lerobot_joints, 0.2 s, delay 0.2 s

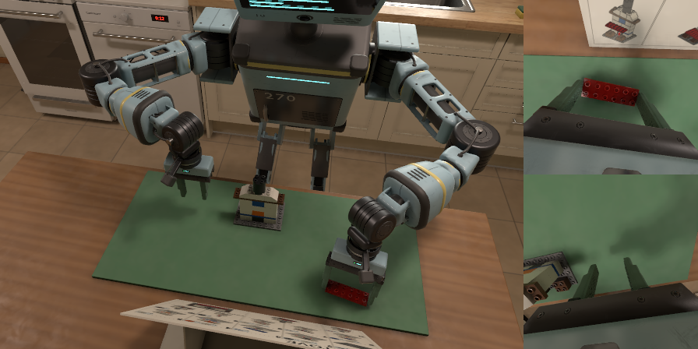R joints 120 51 -89 117 90 -91 65, 459 -226 81, 0 0 -100, 1 -100 0, 47. L joints 118 34 -94 84 -101 72 -140, 637 184 32, 25 -5 -97, -21 -98 0, 95. Torso joints 353. Base. Camera 1080 52 843, -68 -11 -72, -17 99 1
{"right_j1.pos": 120.4, "right_j2.pos": 51.5, "right_j3.pos": -88.6, "right_j4.pos": 116.9, "right_j5.pos": 90.4, "right_j6.pos": -91.0, "right_j7.pos": 64.9, "right_grip.pos": 42, "left_j1.pos": 118.0, "left_j2.pos": 33.5, "left_j3.pos": -94.4, "left_j4.pos": 83.5, "left_j5.pos": -101.1, "left_j6.pos": 72.3, "left_j7.pos": -139.7, "left_grip.pos": 86, "t1.pos": 353.3, "forward.pos": 0.0, "left.pos": 0.0, "turn_left.pos": 0.0}

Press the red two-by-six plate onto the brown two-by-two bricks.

{"right_j1.pos": 120.6, "right_j2.pos": 51.5, "right_j3.pos": -88.5, "right_j4.pos": 116.9, "right_j5.pos": 90.5, "right_j6.pos": -91.1, "right_j7.pos": 65.0, "right_grip.pos": 43, "left_j1.pos": 124.4, "left_j2.pos": 32.6, "left_j3.pos": -93.6, "left_j4.pos": 93.4, "left_j5.pos": -98.7, "left_j6.pos": 78.6, "left_j7.pos": -128.2, "left_grip.pos": 73, "t1.pos": 352.5, "forward.pos": 0.0, "left.pos": -0.1, "turn_left.pos": 0.0}
